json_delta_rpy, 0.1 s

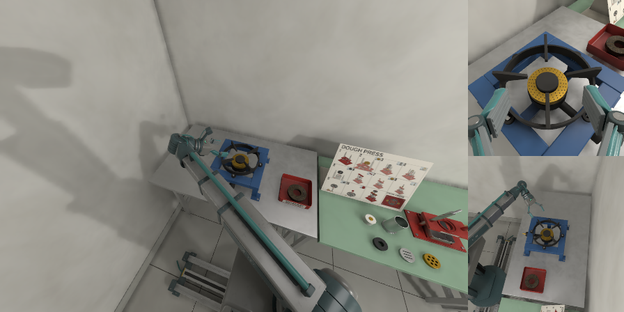R 525 428 262, 61 -61 -51, -71 -71 0, 81. Base. Camera 28 195 837, 62 21 -76, 33 -95 0

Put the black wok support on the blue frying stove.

{"arm": {"position": {"x": -0.7, "y": 0.4, "z": 0.8}, "rotation": {"roll": 0.1, "pitch": 0.2, "yaw": 0.0}, "grip": 1.00}}
